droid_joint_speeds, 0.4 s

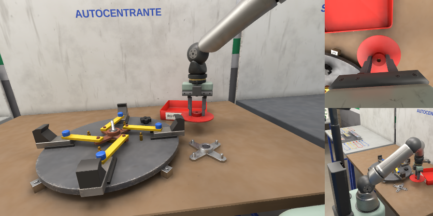R joints 15 51 46 93 -43 55 -115, 580 148 75, -1 0 -100, -32 -95 0, 39. Torso joints 553. Camera -4 332 287, 95 -8 -30, -9 -99 -5

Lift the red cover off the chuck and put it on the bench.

[-0.08, 0.18, -0.15, 0.01, -0.14, -0.20, 0.08, 0.74, 0.000]
